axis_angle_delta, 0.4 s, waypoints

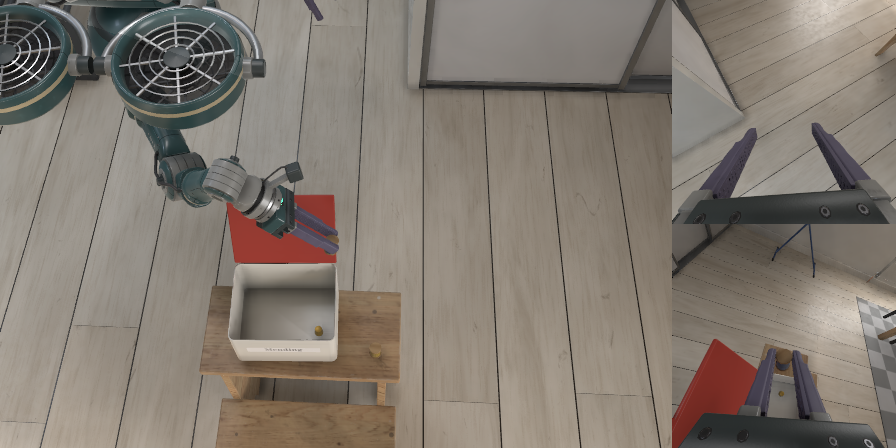R 416 -531 769, 71 -7 -70, 11 -97 21, 23. L 341 329 483, 46 -28 -84, -44 -89 5, 80. Camera 505 -1134 1906, -6 49 -87, 100 6 -4

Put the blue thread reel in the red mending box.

right position: -5.2 -5.3 -12.7; rotation: 0.55 0.31 -0.77 19.8; gripper: 1.8
left position: 0.0 0.0 0.0
